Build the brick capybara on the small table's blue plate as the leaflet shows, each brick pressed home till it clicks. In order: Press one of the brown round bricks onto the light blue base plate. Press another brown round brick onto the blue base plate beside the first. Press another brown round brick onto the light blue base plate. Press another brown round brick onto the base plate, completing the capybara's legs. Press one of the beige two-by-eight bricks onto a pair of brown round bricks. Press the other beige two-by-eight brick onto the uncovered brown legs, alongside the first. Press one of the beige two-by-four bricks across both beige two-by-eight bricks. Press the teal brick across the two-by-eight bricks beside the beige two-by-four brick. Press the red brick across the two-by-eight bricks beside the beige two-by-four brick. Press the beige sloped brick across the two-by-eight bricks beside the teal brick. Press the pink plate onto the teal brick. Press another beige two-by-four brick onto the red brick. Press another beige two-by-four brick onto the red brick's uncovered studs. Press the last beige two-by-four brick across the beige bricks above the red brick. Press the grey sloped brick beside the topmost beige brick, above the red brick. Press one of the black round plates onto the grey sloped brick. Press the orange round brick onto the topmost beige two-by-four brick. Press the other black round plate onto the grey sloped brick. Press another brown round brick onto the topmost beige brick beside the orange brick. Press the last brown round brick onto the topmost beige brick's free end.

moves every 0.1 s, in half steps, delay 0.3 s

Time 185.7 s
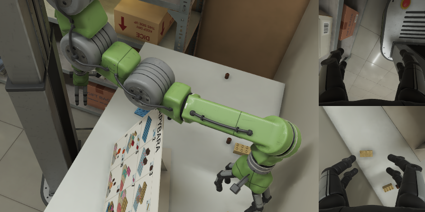C552 R567714343490599491429499571074t518455646i518545646m482545646r482455646e506655388 L431822522491599512507513401126t518574647i518426647m482426647r482574647e436684515

hold
hold
R498500502
hold
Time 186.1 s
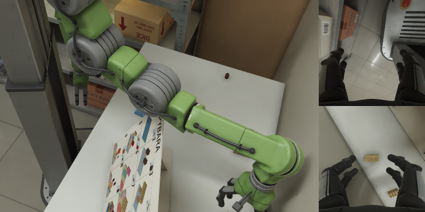C552 R568718337490599491429499571074t518455646i518545646m482545646r482455646e509655384 L431822522491599512507513401126t518574647i518426647m482426647r482574647e436684515

Re500486500
Re502472500
Re502468500 Le496500500
Re502468498
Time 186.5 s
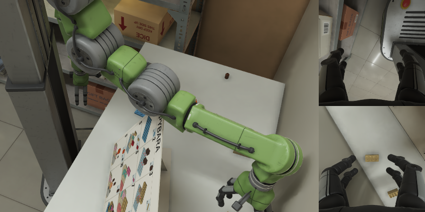C552 R568718337490599490429500571074t518455646i518545646m482545646r482455646e509655384 L431822522491599512507513401126t518574647i518426647m482426647r482574647e436684515

Re504468498
Re504470498
Le496500502
hold
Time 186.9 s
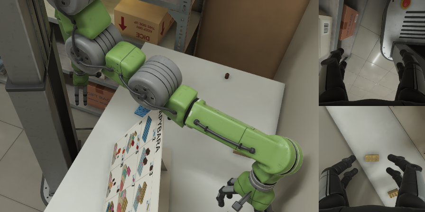C552 R568718337490599490429500571074t518455646i518545646m482545646r482455646e509649384 L431822522491599512508513401126t518574647i518426647m482426647r482574647e436684515

hold
hold
hold
R498512502
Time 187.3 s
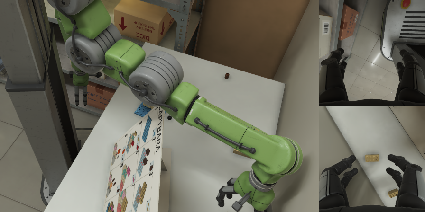C552 R568718337490599490429500571074t518455646i518545646m482545646r482455646e510645383 L431822522491599512508513401126t518574647i518426647m482426647r482574647e436684515

R498528502e502522500
R498538500500502500500e502528500
R500544500
R500546502
R498546502
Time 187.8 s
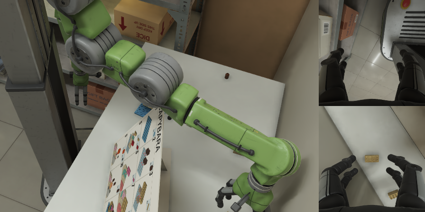C552 R568722337490599491429500571074t518455646i518545646m482545646r482455646e510647383 L431822522491599512508513401126t518574647i518426647m482426647r482574647e436684515

R498546502498500500500
R498546502
R498546502
R498546500
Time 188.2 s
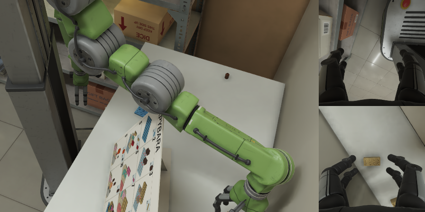C552 R568732337490599491430499571074t518455646i518545646m482545646r482455646e511652382 L431822522491599512508513401126t518574647i518426647m482426647r482574647e436684515

R498538500
R498528500
R498516502
hold
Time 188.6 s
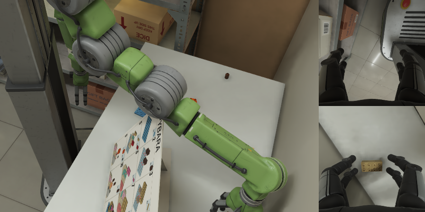C552 R568743337489599490430499571074t518455646i518545646m482545646r482455646e513655381 L431822522491599512508513401126t518574647i518426647m482426647r482574647e436684515

hold
hold
hold
hold
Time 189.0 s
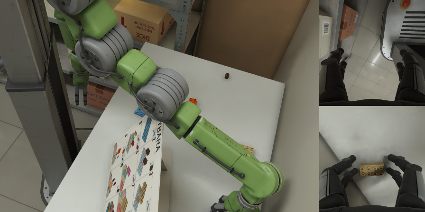C552 R568747337489599490430500571074t518455646i518545646m482545646r482455646e514656381 L431822522491599512507513401126t518574647i518426647m482426647r482574647e436684515

hold
R498496502
hold
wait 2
Rm500487500r500513500
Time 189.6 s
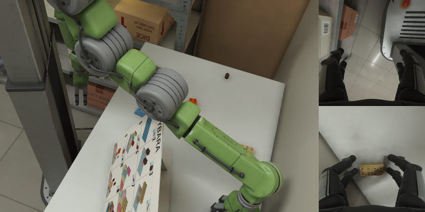C552 R568747337490599490430500571074t518455646i518545646m482545646r482455646e514656381 L431822522491599512507513401126t518574647i518426647m482426647r482574647e436684515

Rm500490502r500509502
Rm500484498r500516498
Rm500484497r500516497
Rm500484497r500516497
Rm500485498r500515498
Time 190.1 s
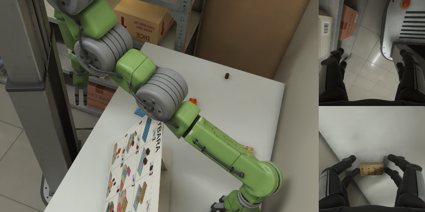C552 R568746337490599490430500571074t518455646i518545646m482540647r482460646e514656381 L431822522491599512507513401126t518574647i518426647m482426647r482574647e436684515

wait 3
R498482502
R498460502
R498434502
R498416502
R500406502
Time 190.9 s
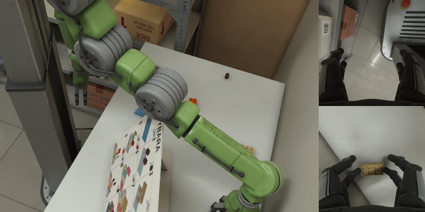C552 R568745337490599490430500571074t518455646i518545646m482537647r482463647e513656381 L431822522491599512507513401126t518574647i518426647m482426647r482574647e436684515

R498410502e494462504
R498430500
R498454500
R500478500
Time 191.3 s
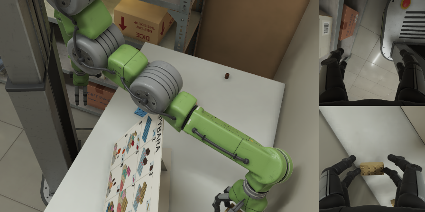C552 R568728337490599490430500571074t518455646i518545646m482537647r482463647e510652384 L431822522491599512508513401126t518574647i518426647m482426647r482574647e436684515

R500492500
hold
hold
Re498508500
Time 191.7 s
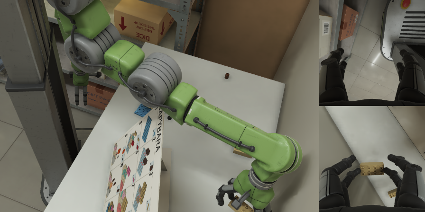C552 R568718337490599490430500571074t518455646i518545646m482537647r482463647e509647384 L431822522491599512507513401126t518574647i518426647m482426647r482574647e436684515

Re498524502
Re498536502
Re498536502 Le504500498
Re498534500
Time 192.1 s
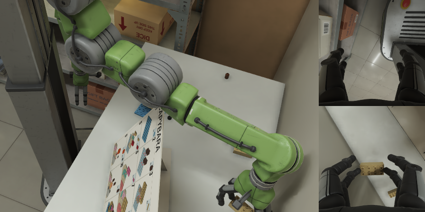C552 R568718337490599490430500571074t518455646i518545646m482537647r482463647e509647384 L431822522491599512508513401126t518574647i518426647m482426647r482574647e436684515

Re500534500
Re500532500 Le502500500
Re500530500
R498496504e500526502
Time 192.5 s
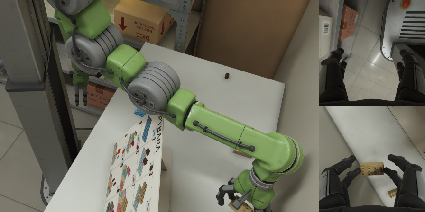C552 R568718337490599490430500571074t518455646i518545646m482537647r482463647e509655384 L431822522491599512508513401126t518574647i518426647m482426647r482574647e436684515

R492490518500496500500 Le504500498
R488484536500488500500
R479490562500474500500
R471498584500460500500
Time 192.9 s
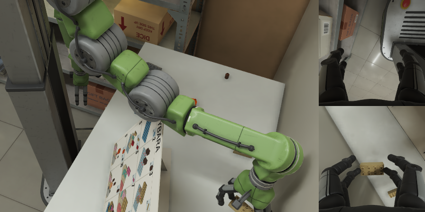C552 R568718338490599490430500571074t518455646i518545646m482537647r482463647e509662384 L431822522491599512507513401126t518574647i518426647m482426647r482574647e435684515

R465502598500452500500
R461506604500448502500
R459510604502448502500
R459512602502448502500
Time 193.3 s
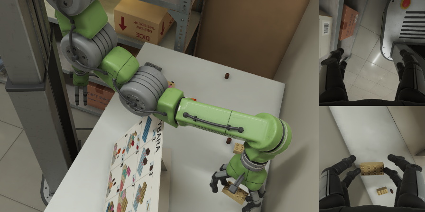C552 R564716350492599488418500557074t518455646i518545646m482537647r482463647e501665392 L431822522491599512507513401126t518574647i518426647m482426647r482574647e436684515

R459512600502448500500
R457512600502448500500
R457510600502448502500
R457510598500448502500
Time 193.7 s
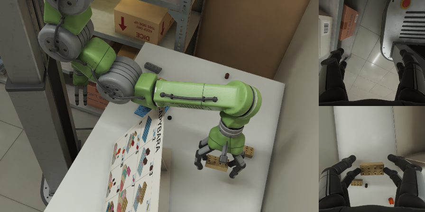C552 R557717370496599486403500526074t518455646i518545646m482537647r482463647e486670404 L431823522491599512508513401126t518574647i518426647m482426647r482574647e436684515

R455510598502448500500
R453510597502448500500
R451508597502448502500
R449506595502448502500
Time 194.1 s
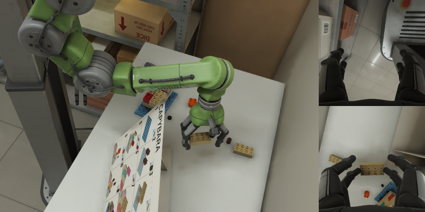C552 R547720394503599485402500481074t518455646i518545646m482537647r482463647e470672410 L431823522491599512508513401126t518574647i518426647m482426647r482574647e436684515

R445502593502448502500
R439498589502450500500
R435490585502450500500
R431488581502452502500
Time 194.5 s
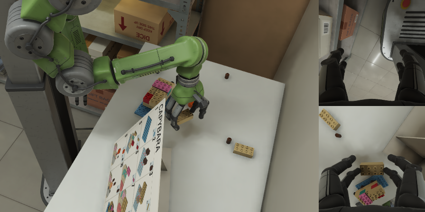C552 R536721415508599487417499445074t518455646i518545646m482537647r482463647e457671408 L431823522491599512508513401126t518574647i518426647m482426647r482574647e436684515

R431494575502464502500e494502460
R437504563502478502500e504510466
R460518542502490502500
R482526522
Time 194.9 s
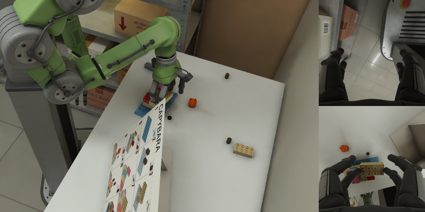C552 R522719434512599490443499418074t518455646i518545646m482537647r482463647e450669400 L431823522491599512508513401126t518574647i518426647m482426647r482574647e436684515

R494520510
hold
hold
hold
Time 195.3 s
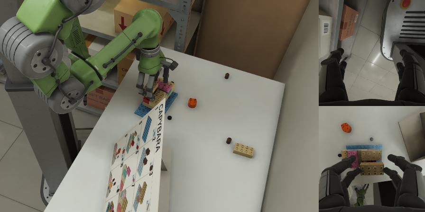C552 R512722444513599492452499412074t518455646i518545646m482537647r482463647e451671395 L431823522491599512508513401126t518574647i518426647m482426647r482574647e436684515

hold
hold
R502502498
hold
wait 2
